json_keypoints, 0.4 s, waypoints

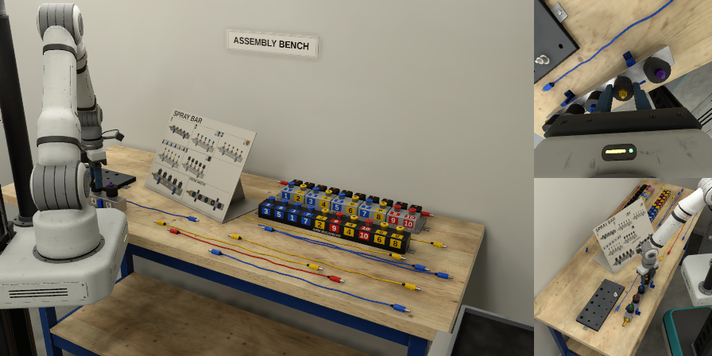R 32 447 89, 0 0 -100, 49 -87 -1, 35. Base. Camera 426 -1151 741, 9 92 -38, 100 -9 1
{"arm": {"points": [32.0, 446.8, 209.3, 18.1, 471.5, 89.5, 45.2, 423.2, 89.2]}, "base": [0.0, 0.0, 0.000]}

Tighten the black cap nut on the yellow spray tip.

{"arm": {"points": [30.6, 446.9, 210.0, 41.9, 466.0, 89.9, 19.4, 426.4, 90.1]}}
